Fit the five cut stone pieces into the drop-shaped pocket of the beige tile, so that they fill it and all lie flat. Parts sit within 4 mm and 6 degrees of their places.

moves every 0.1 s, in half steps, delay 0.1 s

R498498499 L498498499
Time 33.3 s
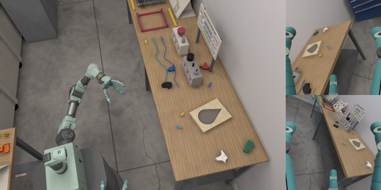C558 R460805307516515598598504483142t500418647i571541647m429541647e461859221 L450817452573525436433507426142t500582647i571459647m429459647e363856477

R498494499 L498494499
R498484499e501488502 L498484499e502486499
R498470499e500474500 L498468499e502472499
R498454499e500458500 L497452497e502456499
R498442499e502446499 L497442497e506446500
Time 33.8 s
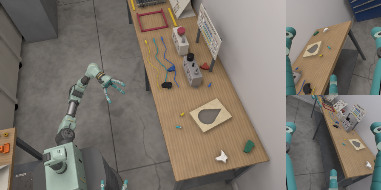C558 R460802307516515598598504483142t500418647i571541647m429541647e461854221 L450814452573525436433507426142t500582647i571459647m429459647e363852477

R498432499e504436501 L497432497e509440502
R499438496e502442501 L498438499e506444500
R498442499e502446501 L498442499e504446501
R498450499e501454502 L499450498e502452499
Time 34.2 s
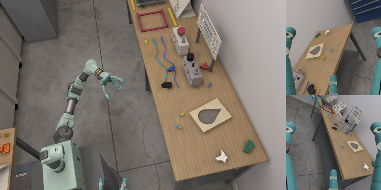C558 R460792307516516598599504483142t500418647i571541647m429541647e461846221 L450805451573525436433507426142t500582647i571459647m429459647e364844477

R498446499e501450502 L498446499e504448499
R498444499e500448500 L498444499e504446499
R498442499e500446500 L498442499e502444499
R498444499e500446500 L498442499e502444499
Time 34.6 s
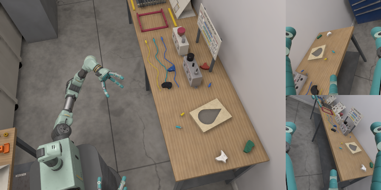C558 R460782307516516598599504483142t500418647i571541647m429541647e461834221 L450794452573525436433507426142t500582647i571459647m429459647e364833477

R498446499e501450502 L498446499e502446499
R499448496e501452502 L498448499e502448499
R499454496e499460502 L498454499e499454498
R498468499e498472501 L497466497e498466499
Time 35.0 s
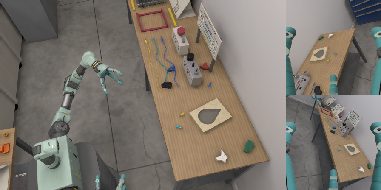C558 R460773307516516598598504483142t500418647i571541647m429541647e461826221 L450785452573525436433507426142t500582647i571459647m429459647e364824477

L497482497
R498494499
hold
hold
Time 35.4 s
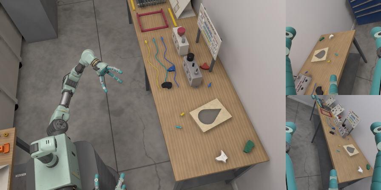C558 R460771307516516598598505483142t500418647i571541647m429541647e461824221 L450783452573525436433507426142t500582647i571459647m429459647e363822477

hold
hold
B501500501
B504499506
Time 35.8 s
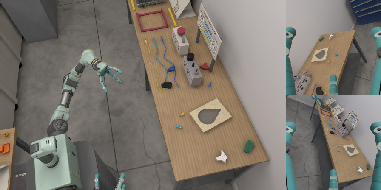C558 R460770307516516598599504483142t500418647i571541647m429541647e461824221 L450783452573525436433507426142t500582647i571459647m429459647e363822477

B509498514
L502498499 B516497523
B522496532
B528495541
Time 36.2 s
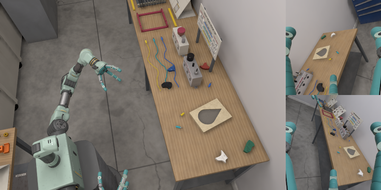C558 R467770312510516598599504489142t500418647i571541647m429541647e473824227 L448782457577525441438507422142t500582647i571459647m429459647e361822477

B534495549
B539495557
B543494564
B547493570
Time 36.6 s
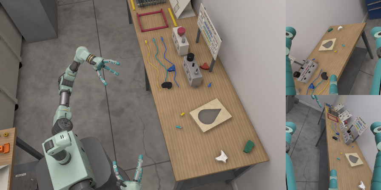C558 R485770331495515599600505505142t500418647i571541647m429541647e503824247 L443783470585525453450507413142t500582647i571459647m429459647e353822477

B552493575
B555493580
B557493584
B559493586
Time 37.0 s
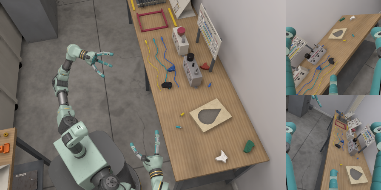C558 R501770356476515596597505524142t500418647i571541647m429541647e531824272 L434782485592525470468507406142t500582647i571459647m429459647e346822475

B560493587
B560493588
B560493588
B559493587
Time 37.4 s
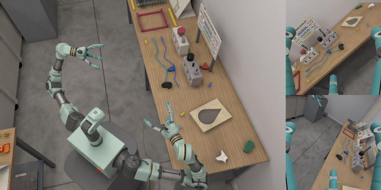C558 R516770398450515585587505550142t500418647i571541647m429541647e571824332 L416782503597525497495507400142t500582647i571459647m429459647e333822469

B558493584
B555493581
B552493576
B548493571
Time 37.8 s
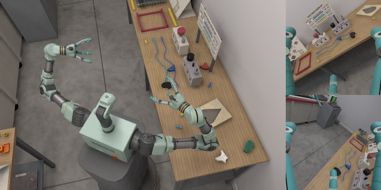C558 R520770431434516574575505566142t500418647i571541647m429541647e585824370 L400782514595525517516507401142t500582647i571459647m429459647e326822463

B544493565
B540494559
B535495551
B529496542
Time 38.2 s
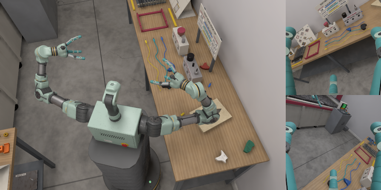C558 R516770462421516559560505580142t500418647i571541647m429541647e592824422 L383782520590525535535507406142t500582647i571459647m429459647e320821455

B523496534
B517497525
B511498516
hold
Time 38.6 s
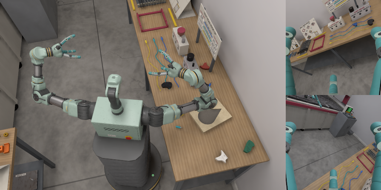C558 R513770474417516553554505584142t500418647i571541647m429541647e592824440 L376783521587525542542507409142t500582647i571459647m429459647e318821451

hold
hold
hold
hold
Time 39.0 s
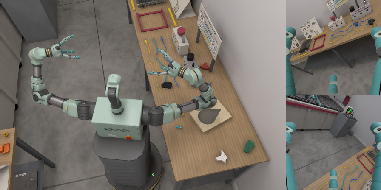C558 R513770473417516553554504584142t500418647i571541647m429541647e592824440 L375782520587525542542507409142t500582647i571459647m429459647e318821452

hold
R503510510492506492500t500508500i493496500m507496500
R505524519483514482500t500512500i490494500m510494500
R510546535471528469500t500511500i490495500m510495500
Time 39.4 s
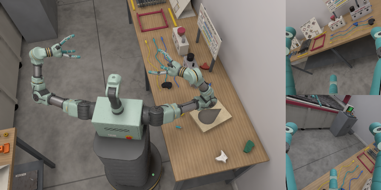C558 R513771475418519554556505583137t500423647i566538647m434538647e592823440 L376783521587525542542507409142t500582647i571459647m429459647e318822452

R514562550462538461500t500508499i491495499m509495499
R515574562459550455500t500506500i491495500m509495500
R517580568460556455500t500505500i491494500m509494500
R515584570465562456500t500506500i490494500m510494500
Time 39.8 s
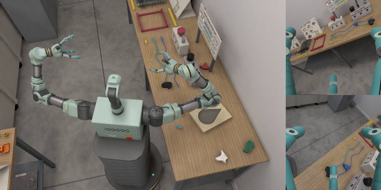C558 R516783484439548563574507567111t500434647i554532647m446532647e595810436 L376782521587525542542507409142t500582647i571459647m429459647e318822452

R516588572470566459500t500507500i490494500m510494500
R517592576475568463500t500508500i490494500m510494500
R518598578479566469500t500508500i496498500m504498500
R520602580480562479500t500508500i496498500m504498500
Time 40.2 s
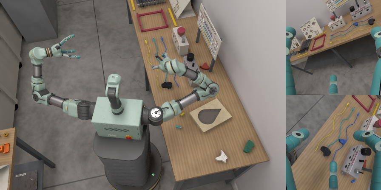C558 R521802500484572567596495529086t500444647i542524647m458524647e589796448 L375783521587525542542507409142t500582647i571459647m429459647e318822452

R520604580480556487500t500508500
R523606581479550500500t500499500i496498500m504498500
R523606581479544506500t500509499i484491497m516491497
R524608580477538515500t500502500i498499500m502499500
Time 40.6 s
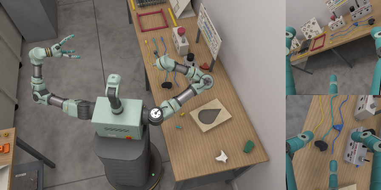C558 R524818512505580560600492502078t500449647i539523647m461523647e584796456 L375783521587525542542507409142t500582647i571459647m429459647e318822452

R524608580474536520500t500513499i490494498m510494498
R524608580475534522500t500500501i507504501m493504501
R524608580474534520500t500499500
R524606580475532515500e467546538
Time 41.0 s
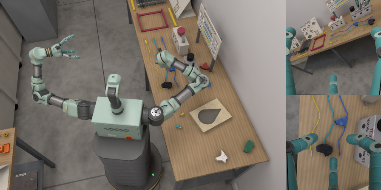C558 R529839528507590543598503479068t500456647i536521646m464521646e579809464 L375782521587525542542507409142t500582647i571459647m429459647e318821452

R524606580475532513500i504502500m496502500e463538539
R525606582477532513500
R523604583478532510500
R523602581479530508500
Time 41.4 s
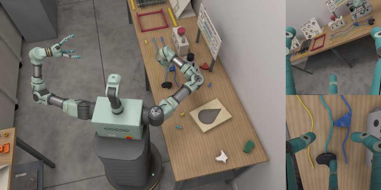C558 R533856540507595529592505462075t500455647i539523647m461523647e575813469 L375783521587525542542507409142t500582647i571459647m429459647e318822452

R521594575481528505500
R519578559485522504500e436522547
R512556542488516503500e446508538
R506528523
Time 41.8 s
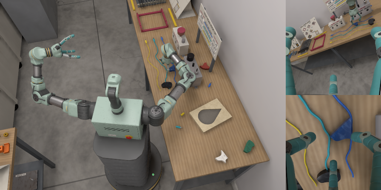C558 R536872552508598516585502447075t500455647i540523646m460523647e564819478 L375783521587525542542507409142t500582647i571459647m429459647e318822451

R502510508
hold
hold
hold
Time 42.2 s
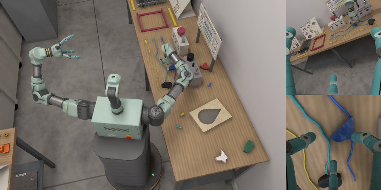C558 R537875554508599515583502445075t500455647i540523646m460523647e560819480 L375782521587525542542507409142t500582647i571459647m429459647e318821451

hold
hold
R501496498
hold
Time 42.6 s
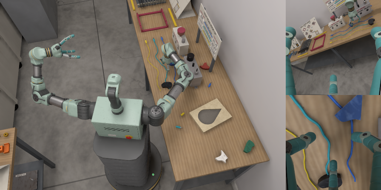C558 R537875554508599515584502445075t500455647i540523646m460523647e560819480 L375783521587525542542507409142t500582647i571459647m429459647e318821451

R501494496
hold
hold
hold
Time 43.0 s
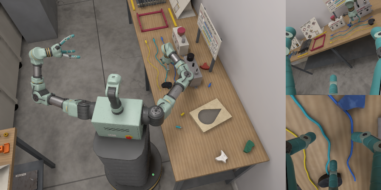C558 R537874554508599515584502445075t500455647i540523646m460523647e560819480 L375782521587525542542507409142t500582647i571459647m429459647e318821451

B501500500
B506502501
B516506503
R501500502 B528510505
B538513506
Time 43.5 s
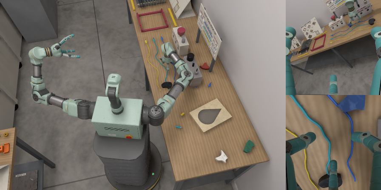C558 R535873557507599516584502445075t500455647i540523646m460523647e558819487 L374782523587525543542507410142t500582647i571459647m429459647e316822457

B545515506
B547515507
B545515507
B540513506
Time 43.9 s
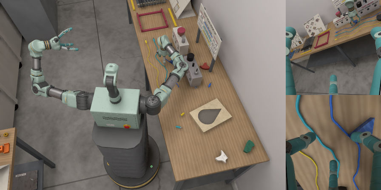C558 R528875580507599515585502447075t500455647i540523646m460523647e552819508 L367783543586525544544506410142t500582647i571459647m429459647e311822473

B531510504
B519506503
hold
hold
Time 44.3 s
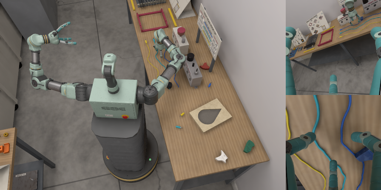C558 R523875591507599515585502448075t500455647i540523646m460523647e550819517 L363783553586525545545506411142t500582647i571459647m429459647e308821480

hold
hold
hold
hold
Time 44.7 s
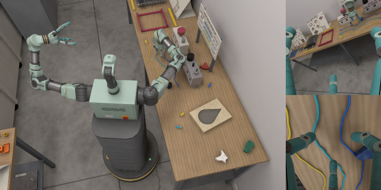C558 R524873590507599516585502448075t500455647i540523646m460523647e550819517 L364782551586525545545507411142t500582647i571459647m429459647e308821480

hold
hold
hold
hold
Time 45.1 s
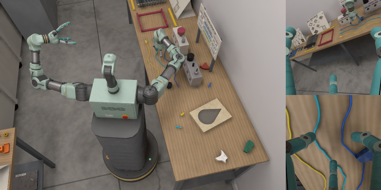C558 R523874591507599515585502448075t500455647i540523646m460523647e550819517 L363783552586525545545507411142t500582647i571459647m429459647e308821480

hold
hold
R520498488498502501500t500502500i499499500m501499500
R542498474496506501500t500505500i496498500m504498500
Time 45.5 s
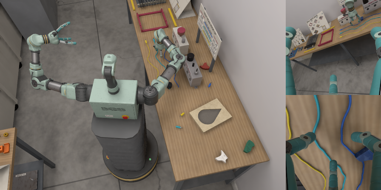C558 R523874591507599515585502448075t500455647i540523646m460523647e550819517 L363783552586525545545507411142t500582647i571459647m429459647e308821480

R576500454492510502500
R600500441488514503500t500504500i496498500m504498500
R618504438484514502500t500505499i493496499m507496499
R617506444482512503500t500501500i498499500m502499500
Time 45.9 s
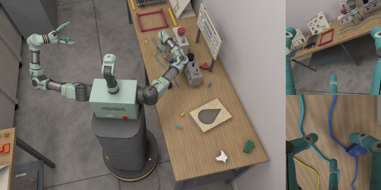C558 R536875583507599510582500443066t500460647i536521647m464521647e560818510 L363782552586525545545507411142t500582647i571459647m429459647e308821480

R589520463t500506499i493496499m507496499
R554530479492504500500t500499501i501501501m499501501
R523528492
hold
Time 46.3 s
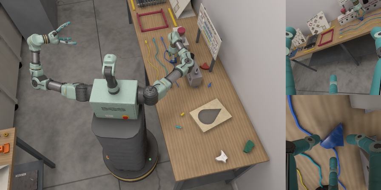C558 R550878577506600503580497440056t500464646i531518646m469518646e564818507 L364782552586525545545507411142t500582647i571459647m429459647e308821480

R501502498i502501500m498501500
hold
hold
hold
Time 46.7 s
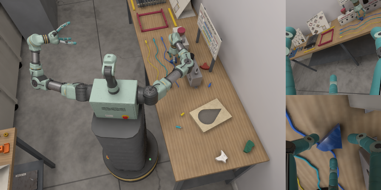C558 R551880577506600502579496439063t500461647i534520647m466520647e564819507 L363782552586525545545507411142t500582647i571459647m429459647e308821480

hold
R501506498t500506500i495497500m505497500
R501514498
R501522498t500506500
R501522498t500506500i495497500m505497500
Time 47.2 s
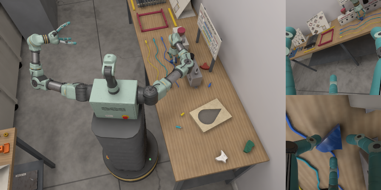C558 R551882577506600502579496439052t500467647i530517647m470518647e563820507 L363782552586525545545507411142t500582647i571459647m429459647e308821480

R501524498t500506500i495497500m505497500
R501522498501502502500t500506500i495497500m505497500
Rt500506500i495497500m505497500
Rt500506500i495497500m505497500
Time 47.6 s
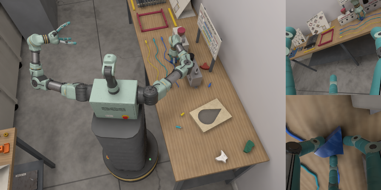C558 R551886577506600502579496439040t500473647i525515647m475515647e563822507 L363782552586525545545507411142t500582647i571459647m429459647e308821480

Rt500500499i495497500m505497500
R501500496t500504498i496497498m504497498
Rt500508497i492495496m508495496
Rt500512496i487493494m512493494
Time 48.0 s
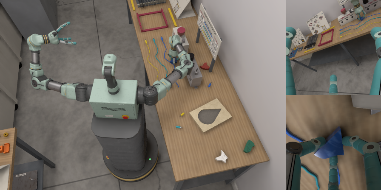C558 R551886577506600502579497439036t500474647i523513647m477513647e563823507 L363782552586525545545507411142t500582647i571459647m429459647e308821480

Rt500512496
Rm511492495
Ri488492495
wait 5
R501478496
R500454494
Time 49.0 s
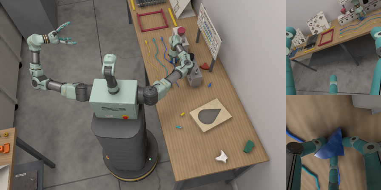C558 R551886577506600502579497439034t500476647i522513646m478514646e563823506 L363782552586525545545507411142t500582647i571459647m429459647e308821480

R498426484501500498500
R497414466501502498500e523462485
R495414431503506495500
R499420399503508495500
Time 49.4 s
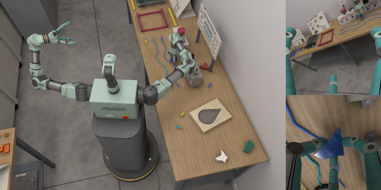C558 R550875574507600502579496438034t500476647i522513646m478513646e566817505 L363782552586525545545507411142t500582647i571459647m429459647e308821480

R506430374502512493500
R516438365503514495500
R528444361503516495500
R536448361503516497500
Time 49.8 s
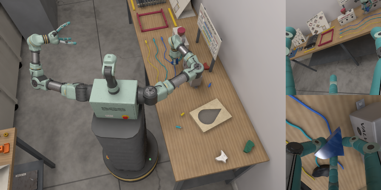C558 R552862550512599505573495432034t500476647i522513646m478513646e580811486 L363782552586525545545507411142t500582647i571459647m429459647e308821480

R546452360501518498500
R553456361502518499500i489492495m510491495
R561462363502520499500
R568466365502520501500
